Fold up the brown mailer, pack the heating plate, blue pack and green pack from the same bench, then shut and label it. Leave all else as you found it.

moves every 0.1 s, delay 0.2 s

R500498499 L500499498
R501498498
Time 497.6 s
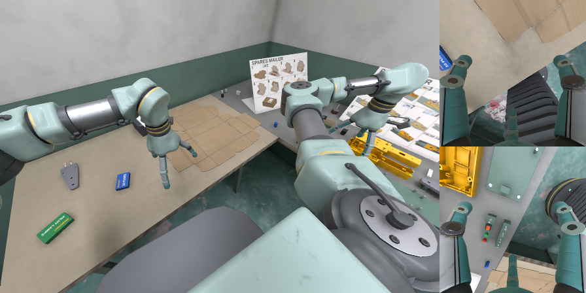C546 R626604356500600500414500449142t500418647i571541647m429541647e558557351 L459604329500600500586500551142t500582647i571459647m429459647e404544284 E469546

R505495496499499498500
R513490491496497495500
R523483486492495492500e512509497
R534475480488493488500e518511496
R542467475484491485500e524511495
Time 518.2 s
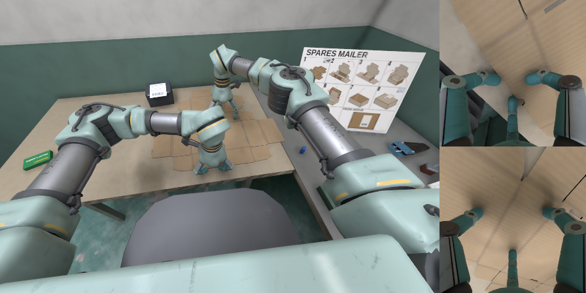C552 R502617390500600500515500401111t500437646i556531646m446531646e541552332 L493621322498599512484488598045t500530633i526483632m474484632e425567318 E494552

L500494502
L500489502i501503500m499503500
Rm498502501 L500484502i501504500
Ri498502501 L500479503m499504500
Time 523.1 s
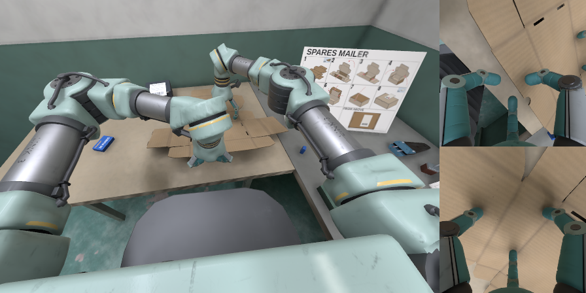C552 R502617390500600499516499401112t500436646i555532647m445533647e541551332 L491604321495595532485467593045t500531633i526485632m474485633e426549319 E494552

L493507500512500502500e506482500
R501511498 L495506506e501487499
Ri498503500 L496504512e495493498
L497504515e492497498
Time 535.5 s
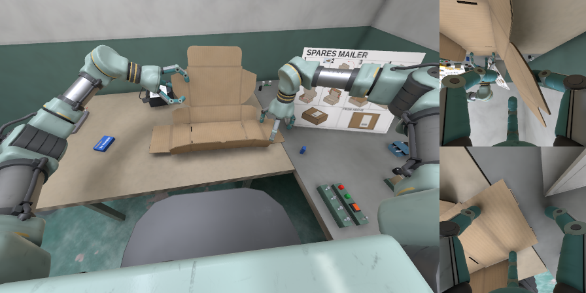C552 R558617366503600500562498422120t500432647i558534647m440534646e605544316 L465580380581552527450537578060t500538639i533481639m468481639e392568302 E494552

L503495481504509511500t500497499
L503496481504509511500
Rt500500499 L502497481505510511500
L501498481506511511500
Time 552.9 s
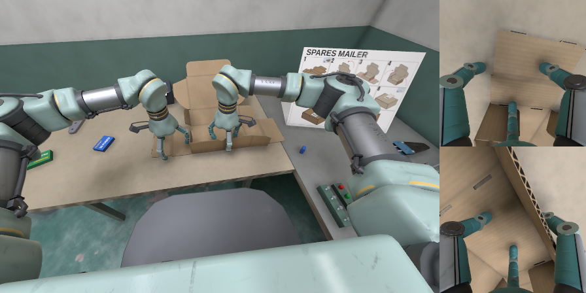C552 R506617350500600496421498438081t500452646i540524647m457526645e573556331 L448616342500600500425500566094t500555647i547473647m453473647e390554303 E494552

L483494502499486498500t500494500i490506494m510506494
L486493504499482497500t500492500i490506490m510506490
L488492505499480497500t500489496i489506488m511506488
L489491505499479496500t500488492i490505492m510506492
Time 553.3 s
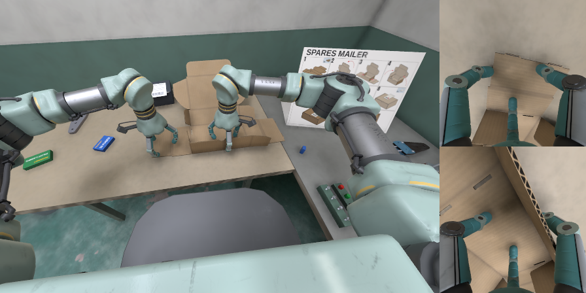C552 R506617350500600496421498438081t500452646i541524647m457526645e573556331 L442614342502600500417502555068t500549647i534481641m466481641e385554299 E494552

L490491505499479497500t500488489i496502496m504502496
L490492505499479497500t500488490i497501499m503501499
L492495505499479497500t500491493i497502499m503501499
L493500506499479496500t500495499m503502498
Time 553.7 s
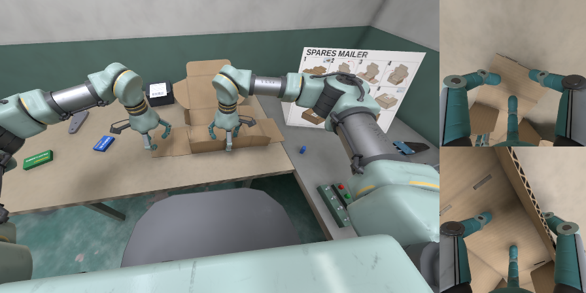C552 R506617350500600496421498438081t500451646i541524647m458526645e573556331 L438611344506600500406506532045t500533636i525485633m475485633e383555297 E494552

L495506506499479496500t500498502i489506494m511507494
L496511507499479497500t500504502i499500500m501501500
L497515507499479497500t500501498i502499501m498499502
L498516508499479497500t500496497i503499502m497498502
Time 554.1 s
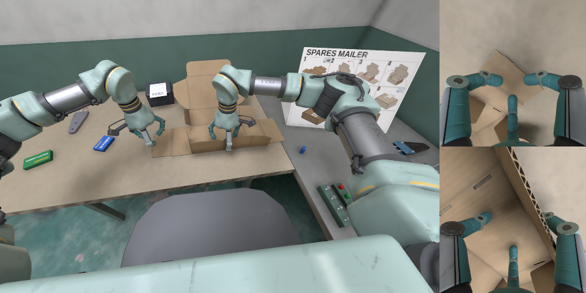C552 R506617350500600496421498438081t500451646i541524647m458526645e573556331 L436612346510599501401510510032t500528635i519489630m481489630e381558295 E494552

L498514507499483497500t500496498i502499501m498499501
L499508504499489498500
hold
L501500500500499500500
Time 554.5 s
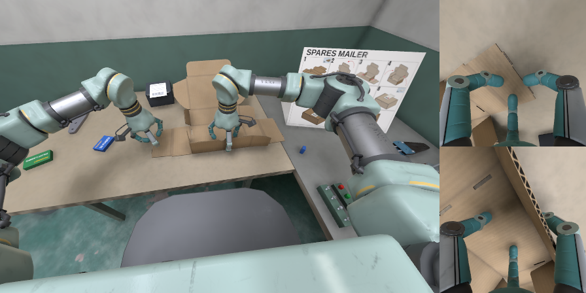C552 R506617350500600496421498438081t500451646i541524647m458526645e573556331 L435617349514599502402514487035t500526632i522487632m478487632e381563294 E494552

L501500500
hold
hold
L502505500
L502510499
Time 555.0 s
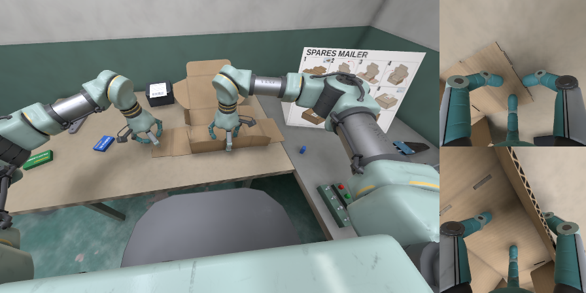C552 R506617350500600496421498438081t500451646i541524647m458526645e573556331 L435618349514599502402514485036t500526632i522487632m478487632e381563294 E494552

L503511499
L503507500
L505502501
L508502502
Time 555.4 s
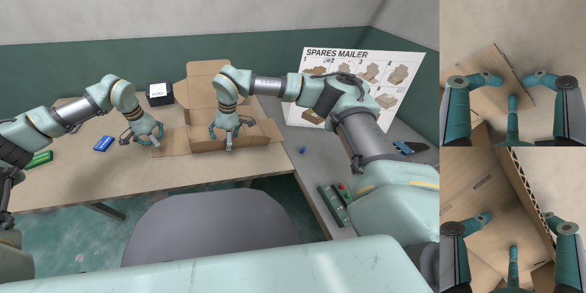C552 R506617350500600496421498438081t500451646i541524647m458526645e573556331 L435621348514599502402514485036t500526632i522487632m478487632e381565294 E494552

L510501502t500501501
L510501502
L508501501t500501502
hold
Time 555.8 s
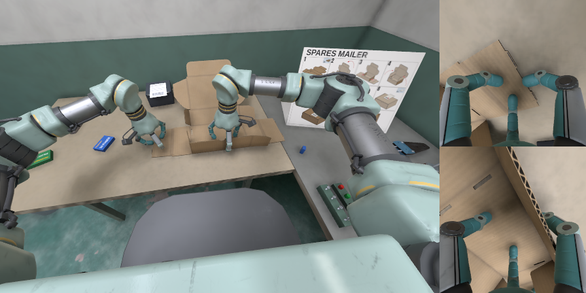C552 R506617350500600496421498438081t500451646i541524647m457526645e573556331 L437621349514599502402514485037t500528632i522487632m478487632e383565296 E494552

hold
Lt500497501
Lt500496501
L504502500500500499500
L504500500500500498500t500495500
L505497500500500497500t500494500
L505493500501500494500
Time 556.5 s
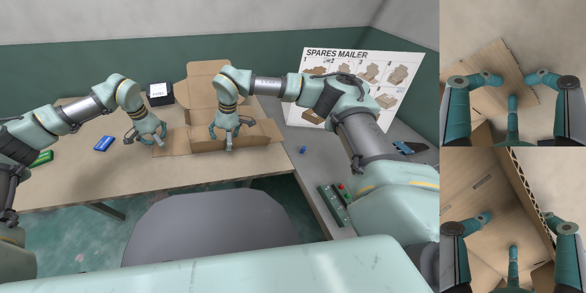C552 R506617350500600496421498438081t500451646i541523647m458526646e573556331 L438620349513599502402513485038t500529633i522487632m478487632e383565296 E494552

L505490500501501491500t500493499
L505486500502501489500t500491497
L506483501502501487500
L508481501502500486500t500489495
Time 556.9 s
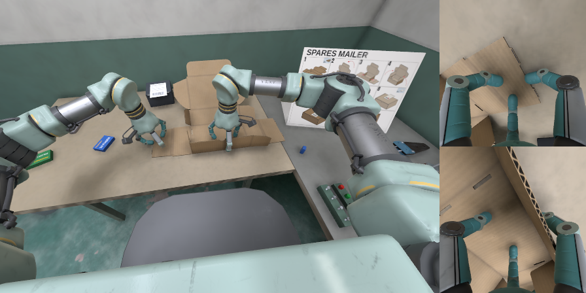C552 R506617350500600496421498438081t500451646i541523647m458526646e573556331 L439618349520598503403520485039t500531636i522487632m478487632e381566294 E494552

L510481501502500485500t500488494
L512481501503501484500t500487493
L514482501503501484500
L510482502502500487500t500502500
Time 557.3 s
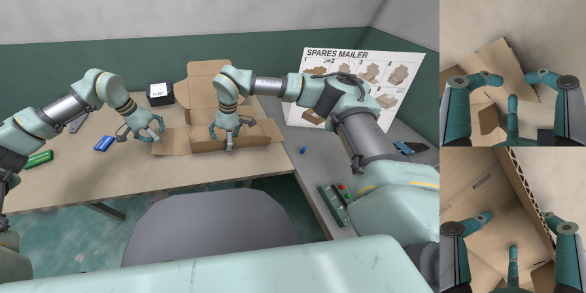C552 R506617350500600496421498438081t500451646i541523647m458526646e573556331 L441611349537593506409538486033t500522631i522487632m478487632e379567290 E494552

L510483502501500491500t500507502
L512485502500500495500t500507503
L514488502
L514490502500500499500
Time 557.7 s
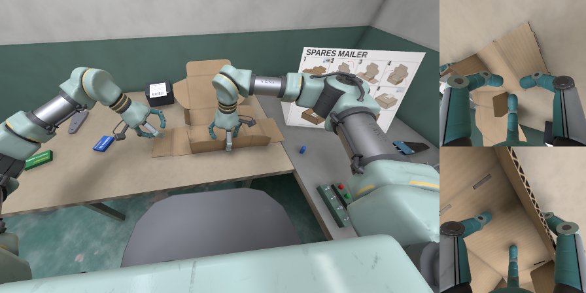C552 R506617350500600496421498438081t500451646i540524647m458526646e573556331 L444606350548587508414549487035t500524631i522487632m478487632e378569289 E494552

L511492502500500500500
L500494500500500503500
L487497498499500506500
L475508496499500509500
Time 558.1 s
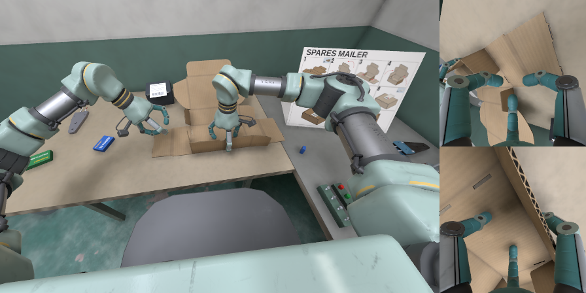C552 R506617350500600496421498438081t500451646i540524647m458526646e573555331 L448603351549587508414550487036t500527633i522487632m478487632e379568291 E494552

L469517495498500509500
L476517496499500507500
hold
hold
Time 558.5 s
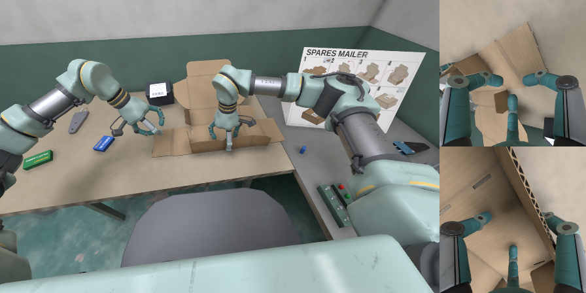C552 R506617350500600496421498438081t500451646i540524647m458526646e573555331 L440606349541591506410541486036t500527633i522487632m478487632e376566288 E494552

hold
hold
L499509500499500508500
L497519500497500515500
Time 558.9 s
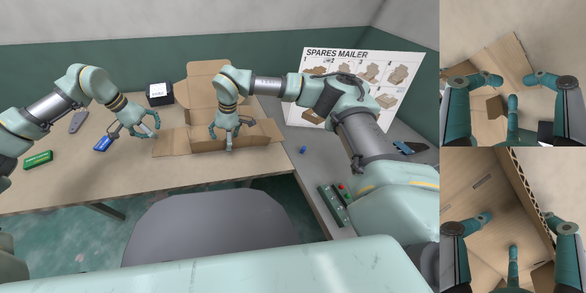C552 R506617350500600496421498438081t500451646i541523647m458526646e573555331 L438608349539592506409539486036t500527633i522487632m478487632e376566288 E494552

L496527500496500520500
L496527501497500520500
L498524500498500514500
L500519500499500508500
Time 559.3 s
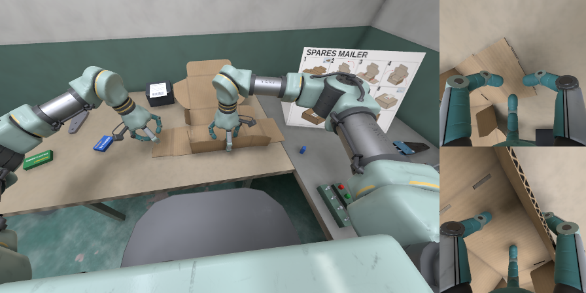C552 R506617350500600496421498438081t500451646i541523647m458526646e573555331 L436616349521598503403521485036t500527633i522487632m478487632e380564293 E494552

L501512500
L502507501
L505503501
L508502501
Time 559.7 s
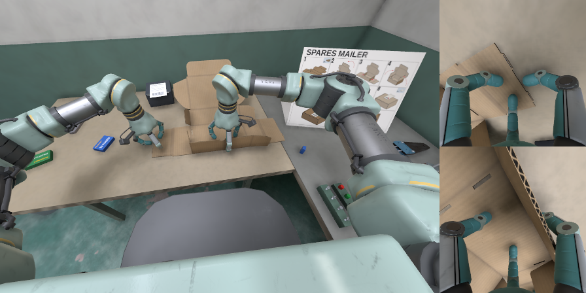C552 R506617350500600496421498438081t500451646i541523647m458526646e573555331 L435621349514599502402514485036t500526632i522487632m478487632e382565295 E494552

L511502501
L511501501
L508501501
Lt500499501
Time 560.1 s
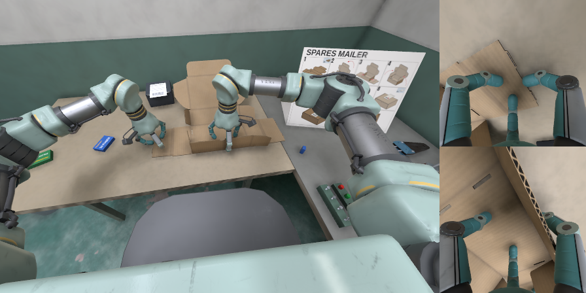C552 R506617350500600496421498438081t500451646i541523647m458526646e573556331 L438621349513599502402513485037t500528632i522487632m478487632e383565296 E494552

hold
Lt500497501
Lt500496501
L504502500
L505500500500500498500t500495500
L505497500500500496500t500494500
L505494500501500493500
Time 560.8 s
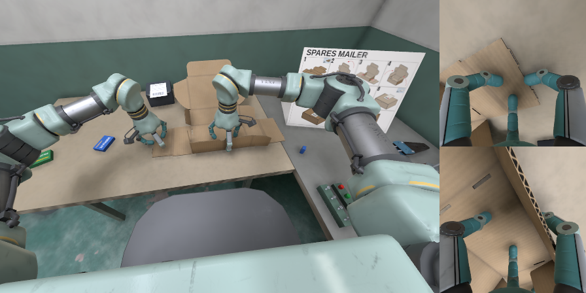C552 R506617350500600496421498438081t500451646i541523647m458525646e573556331 L438620350513599502402513485038t500529633i522487632m478487632e384565297 E494552

L505491500501501491500
L505487500502501489500t500492497
L506484500502501487500t500490496
L508481501502500486500t500489495
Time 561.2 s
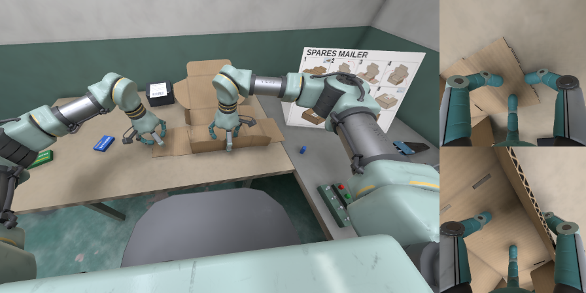C552 R506617350500600496421498438081t500451646i541523647m458525646e573555331 L439619349520598503403520485039t500531636i522487632m478487632e382566294 E494552

L510481501502501485500t500488494
L512480501503501484500
L515481502503501484500t500487493
L517483502502501486500
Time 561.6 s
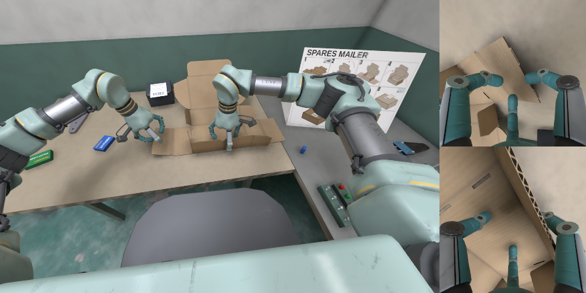C552 R507617350500600496421498439081t500450646i541523647m458525646e574556331 L440612350534594506407535485038t500530634i522487632m478487632e379567290 E494552

L519486502501501489500
L518489502t500497501
L517490502t500501503
L515491502t500503504
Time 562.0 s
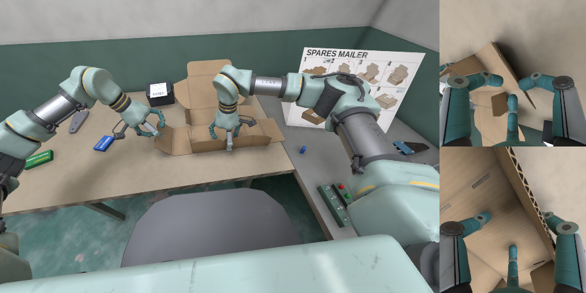C552 R506617350500600496421498438081t500450646i541523647m458525646e573556331 L444606350548587508414548487030t500518627i522487632m478487632e378569290 E494552

L513493501t500505505
L502494500500500502500t500506505
L490498498499500505500t500507505
L476509496499500508500t500507505
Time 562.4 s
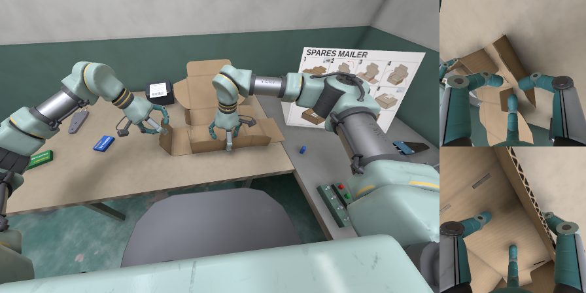C552 R506617350500600497421498438081t500451646i540523647m458525646e573556331 L448603351549587508414550487032t500520629i522487632m478487632e379568291 E494552

L470518495498500510500
L476516496t500501500
Lt500499498
hold
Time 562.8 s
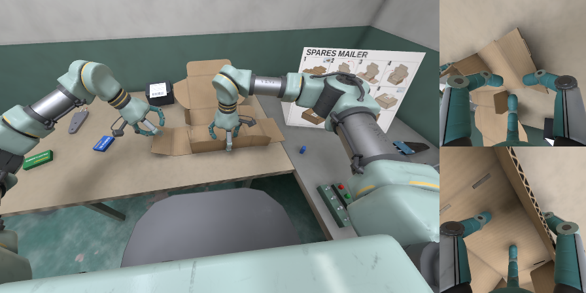C552 R506617350500600497421498438081t500450646i540523647m458525646e573555331 L440607349541591506410541486037t500527635i522487632m478487632e377566289 E494552

L501500500500500501500
hold
hold
L499511500499500503500
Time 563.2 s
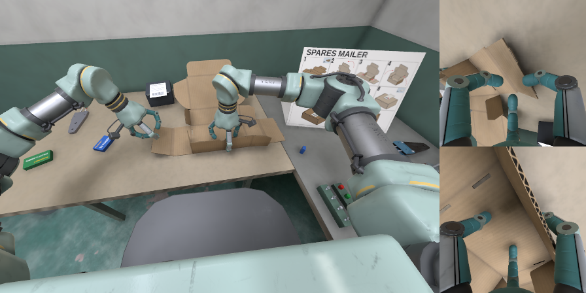C552 R506617350500600497421498438081t500450646i540523647m458525646e573555331 L438608349539592506409539486036t500526633i522487632m478487632e376566289 E494552

L497522500499500505500
L498525500499500505500
L502518501
L508509501
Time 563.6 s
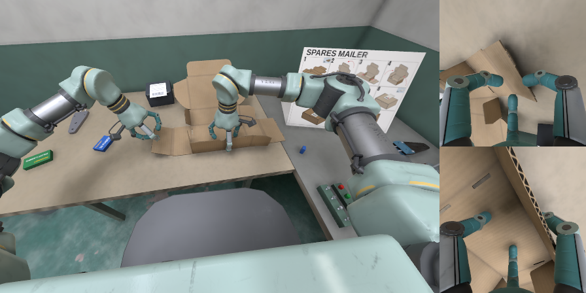C552 R506617350500600497421498438081t500450646i540523647m458525646e573555331 L437613349535593505408536486036t500526633i522487632m478487632e377568289 E494552

L512504502
L515499502
L517497503
L520494503501500496500
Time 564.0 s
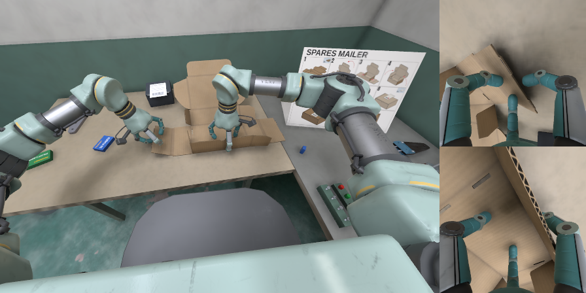C552 R506617350500600497421498438081t500450646i540523647m458525646e573555331 L440616349534594505407534486036t500526633i522487632m478487632e379569290 E494552

L523489504501500493500t500504500i504498500m496498500
L526479504502500490500
L529468504502500489500t500504500
L533459505502500488500t500506502i504497503m495497503
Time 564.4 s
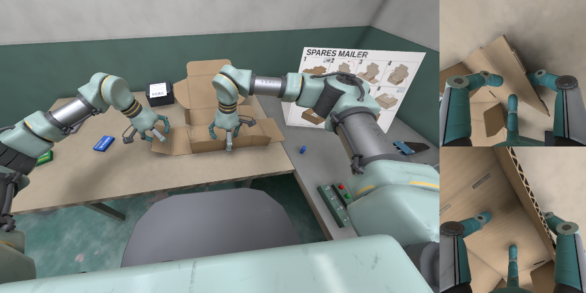C552 R506617350500600496421498438081t500450646i540523647m458525646e573555331 L446614350539592506409539486040t500529633i524486632m476486632e381570293 E494552

L536453505501500488500i505497504m495497504
L539454506501500488500t500509506i506496506m494496506
L540459506502500489500t500503503i504498504
L539469506502500489500t500506506i506497507m495497507
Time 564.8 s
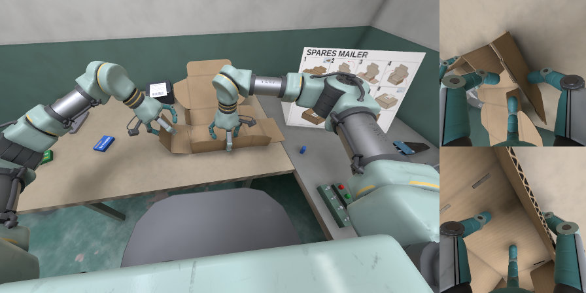C552 R506617350500600496421498438081t500450646i541523647m458525646e573555331 L458600352551586508415552487054t500537635i529483636m470483636e385568297 E494552

L535477505502500489500t500501503i504498505
L525487504501500492500t500496500
L513494502500500495500
L494488499501500495500t500497502i503498504m497498504
